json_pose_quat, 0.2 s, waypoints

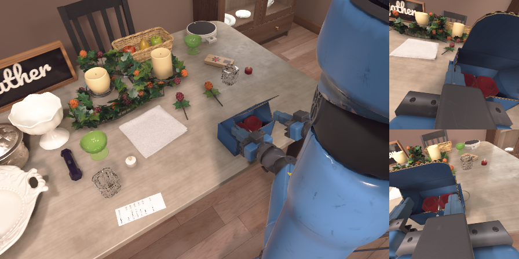R 477 -65 138, 93 16 -33, 17 -99 -1, 0. L 495 83 112, 97 19 -17, 19 -98 1, 2. Base. Camera -10 425 787, 62 -24 -74, -39 -92 -3
{"right": {"position": [0.477, -0.065, 0.138], "rotation": [0.052, -0.811, -0.066, -0.579], "gripper": 0.000}, "left": {"position": [0.495, 0.083, 0.112], "rotation": [0.058, -0.762, -0.078, -0.640], "gripper": 0.002}, "base": [0.000, 0.000, 0.000]}

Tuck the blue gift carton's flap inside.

{"right": {"position": [0.456, -0.043, 0.188], "rotation": [0.038, -0.893, -0.078, -0.442]}, "left": {"rotation": [0.057, -0.764, -0.078, -0.638], "gripper": 0.000}, "base": [0.001, 0.000, 0.000]}
